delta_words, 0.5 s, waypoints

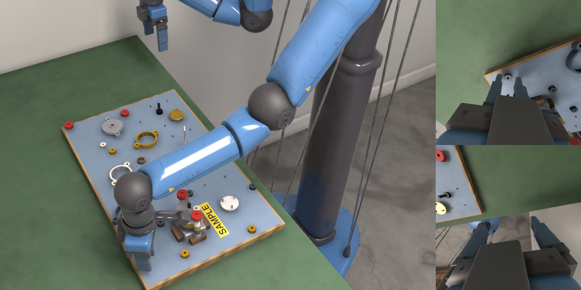R -189 854 1351, 0 100 0, -49 0 87, 94. L -156 951 626, 0 100 0, 6 0 100, 28. Base. Camera 1004, 0 70 72, 100 0 0

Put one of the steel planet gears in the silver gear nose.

R right 0 L down 13 B500500500
